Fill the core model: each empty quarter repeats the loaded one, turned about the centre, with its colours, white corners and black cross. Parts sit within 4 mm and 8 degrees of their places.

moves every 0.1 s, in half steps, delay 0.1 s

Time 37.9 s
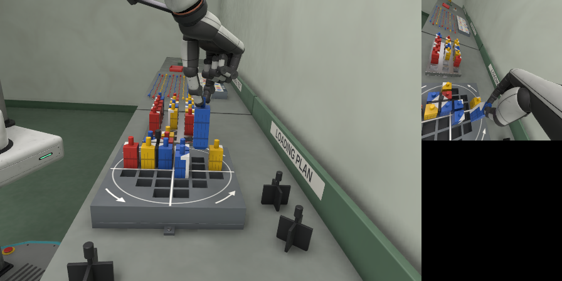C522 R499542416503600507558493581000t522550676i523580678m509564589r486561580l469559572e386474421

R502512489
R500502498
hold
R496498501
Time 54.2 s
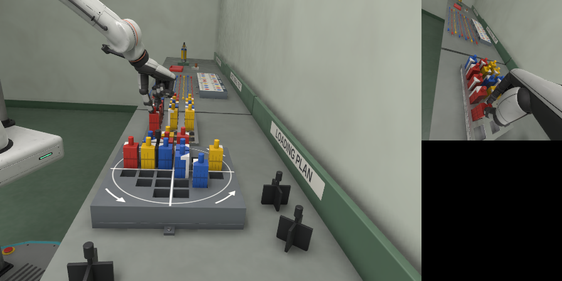C522 R453577515503600506557493582000t522549677i524578679m509561597r486558587l470557578e355462445

R500446498m500500496r499501496l500501497
R501428496m500500496r499501496l500501497
R507414485500508500500
R517408471500516500500m500502498r500501497l500501498
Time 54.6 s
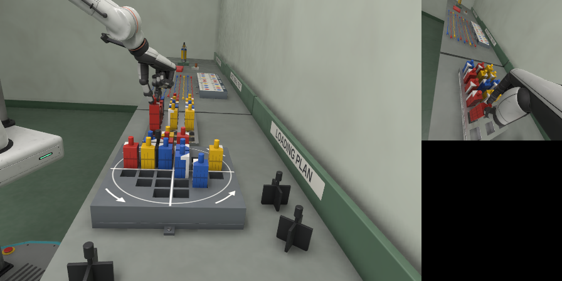C522 R454568515504600506557493582000t522549677i524578679m509562592r486558583l470558575e351461442

R529416454500526500500
R535430443498532502500t502516495m500502498r500502498
R540442436498536502500
R543450432498538500500
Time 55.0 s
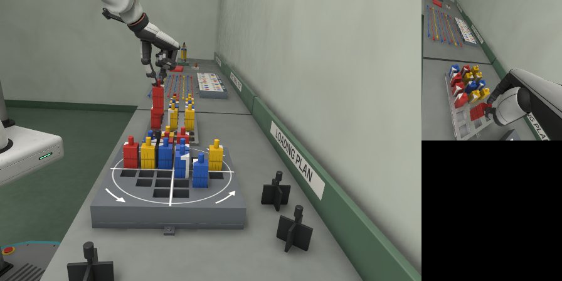C522 R459548506504600506571493570001t522549677i524578679m509564589r486560580l469560572e343461439

R546458427498538498500
R546462425498536498500
R548468423498538498500
R550474422498538498500
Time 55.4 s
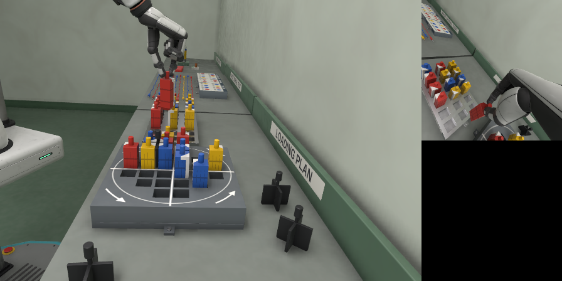C522 R469539491505600505588493547001t522549676i524579679m509564589r486561579l469560572e341461438

R550478422498536500500
R549480420498536500500
R549486420496538499500
R551490418496538499500
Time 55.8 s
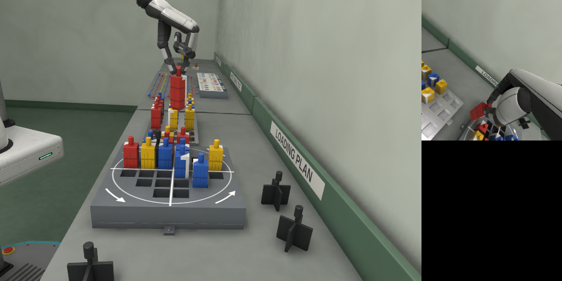C522 R480534474506600504598494521001t522549676i524579679m509564589r486561579l469560572e344461439

R551492418498538498500
R549494420498538498500
R551496420498538498500
R551498418496538499500
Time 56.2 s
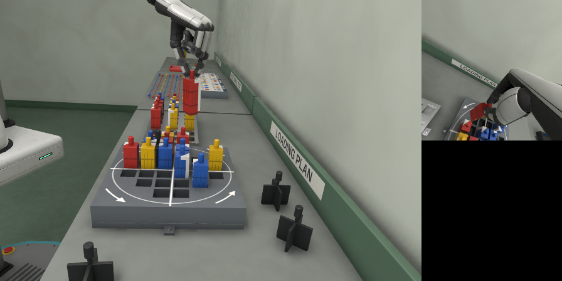C522 R491532456506600502600494492001t522549676i524579679m509564589r486561579l469560572e351461440

R549500420496536499500
R549502420498536498500
R549506420498538498500t503516495
R548516425498536500500
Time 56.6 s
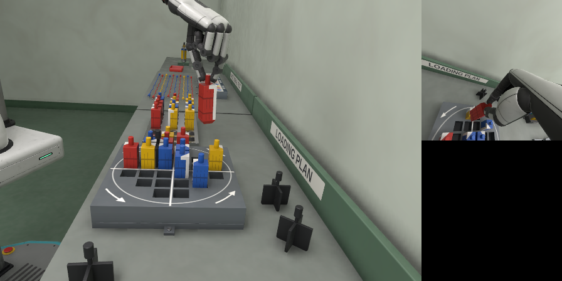C522 R502532439507600500593494465001t522549676i524579679m509564589r486561579l469560572e362463440

R536536441496530501500
R523554459496524499500
R511552480498514498500
R503538491498506498500
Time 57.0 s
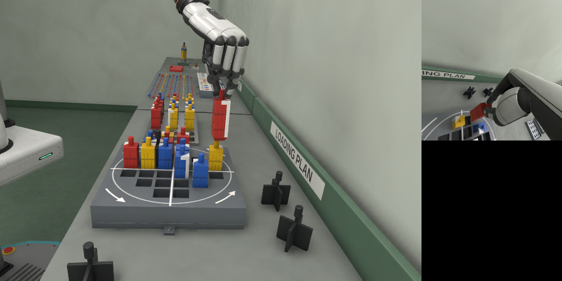C522 R510539426506600498583494444001t522549676i524579679m509564589r486561579l469560572e373466439

R498520498
hold
hold
hold
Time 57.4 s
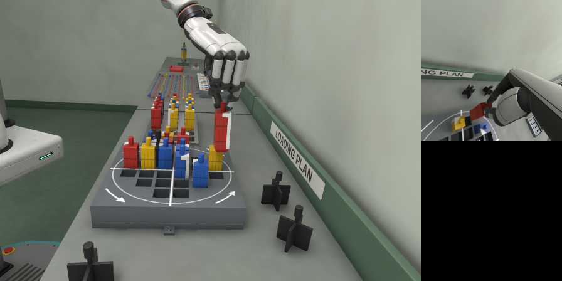C522 R511545425506600496581493442001t522549676i524579679m509564589r486561579l469560572e374467440

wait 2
R496498499
hold
R496496499
hold
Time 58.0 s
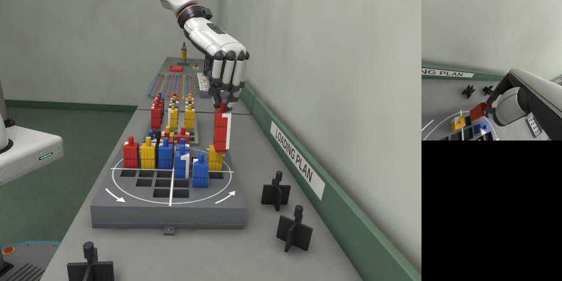C522 R511545425506600496581493442001t522549676i524579679m509564589r486561579l469560572e374467440

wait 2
R494506501501502504500
R492518501503506506500
R494534501
R496546499t504516495
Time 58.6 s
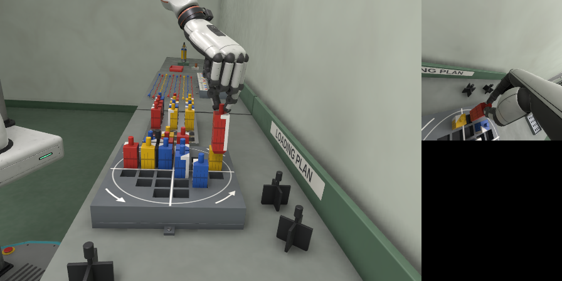C522 R510547425504600497580495441001t522549676i524579679m509564589r486561579l469560572e376467440

R496554499
R498556498
R498548498
R496536499
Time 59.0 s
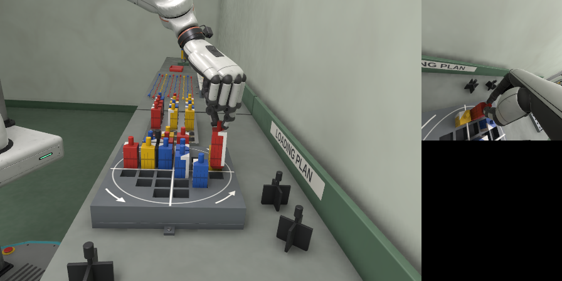C522 R510559425503600497580496440001t523549677i524579679m509564589r486561579l469560572e378468440

R496526499
R498524498
R498532498
R498538498
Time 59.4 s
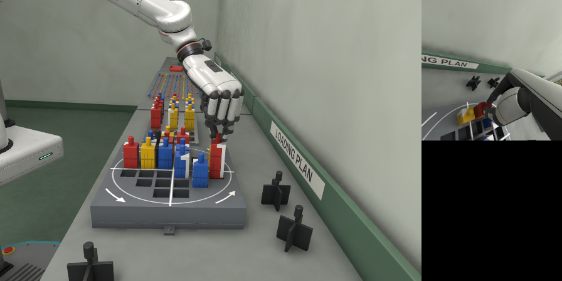C522 R510566425503600497580496440001t523549677i524579679m509564589r486561579l469560572e380469440

R496532499
R496524501
R496512501
hold
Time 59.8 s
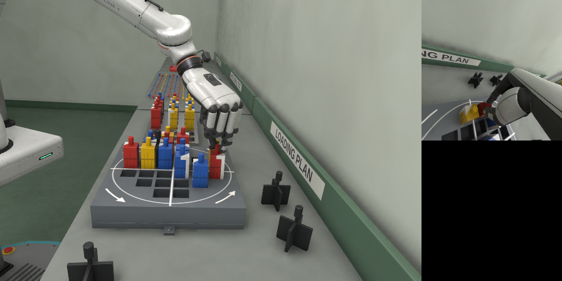C522 R510574425503600497580496440001t523549677i524579679m509564589r486561579l469560572e382470440

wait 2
Rt501508498i500492497
R498496498t500499500i500499500
Ri500501500
R498492498t501499500i501501500
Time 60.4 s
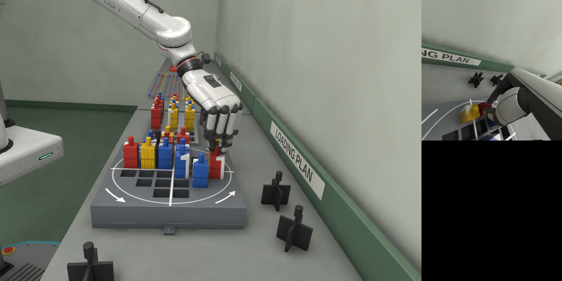C522 R510574425504600497580496440003t522548677i523580679m509564589r486561579l469560572e383471440

R496480503t501499500i500502500
R493466509t500498500i500502500
R483462533t499492500i498511499m500498506r500500504l501497503
R473464557t499487500i498515499m500499506r500498505l501497505
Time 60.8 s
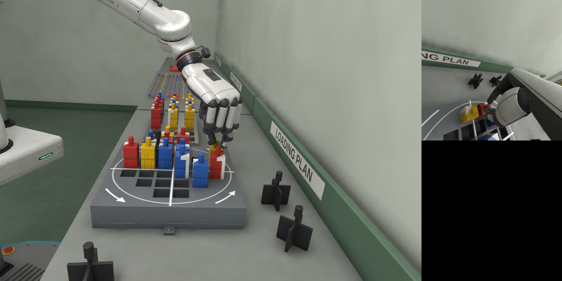C522 R509569427504600498580496440006t523546677i524582679m509564589r486561579l469559572e381470440

R465476581t499491500m500499511r500497510l501498508
R461488592t500497500m500500506l501499506
R458498597i499501500m499501505r500500505l501499505
R458498599500498500500t500501500m499500503r500500503
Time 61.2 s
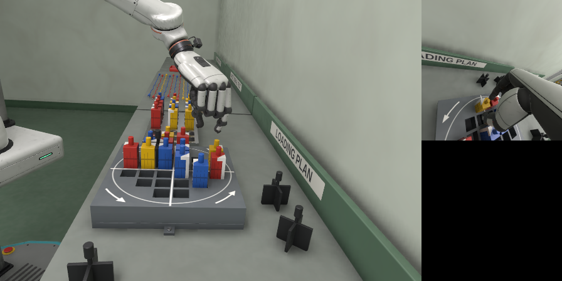C522 R503565443504600497580495440023t522535677i522597678m509562599r486558589l470556580e375467444

R458498599m500500503r500500503l500500503
R458498599m500500503
R456500599500498502500m500500503r500499502
R458500597
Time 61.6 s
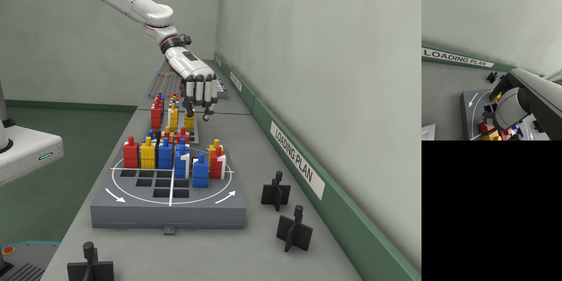C522 R494565467505600497580494441022t522536677i521597678m509562603r486558593l469556584e371466449

R458500599m500500502
R458500599m500500501
R458500599500498500500
R460500596
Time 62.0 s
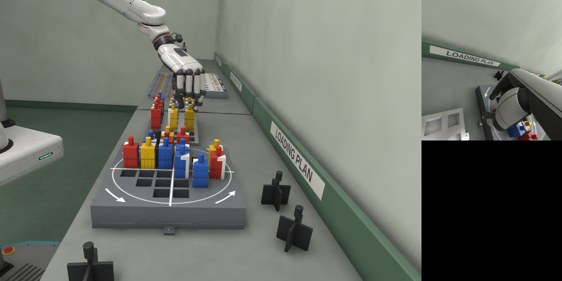C522 R485565489505600496580494441022t522536677i521597678m509562605r486557594l470556585e369467455

R458500599
R458500599
R460500598502498500500
R460502596
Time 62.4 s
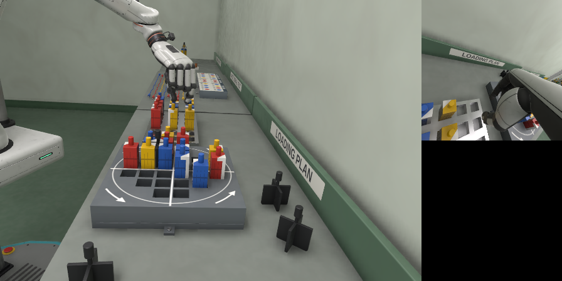C522 R477565508506600496581493441022t522536677i521597678m509562605r486557594l470556585e370469462

R466508583
R471514568
R480520546
R488520526
